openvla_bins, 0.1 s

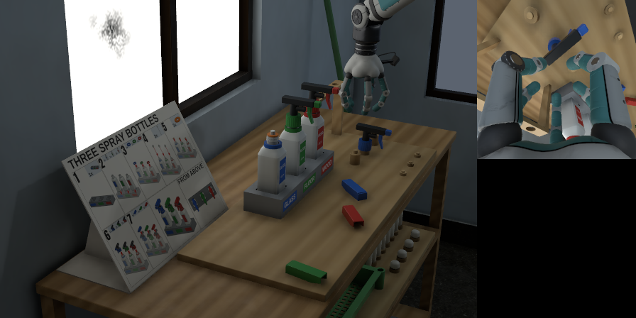R 341 -148 2149, -1 92 39, -51 33 -79, 58, tips 0 -37 146, 36 -11 146, 22 30 147, -22 30 147, -35 -12 147. Base. Camera 882, 1 -92 -40

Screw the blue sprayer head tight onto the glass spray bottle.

132 136 135 128 110 120 93 128 128 128 128 128 128 128 128 128 128 128 128 128 128 128 128 128 128
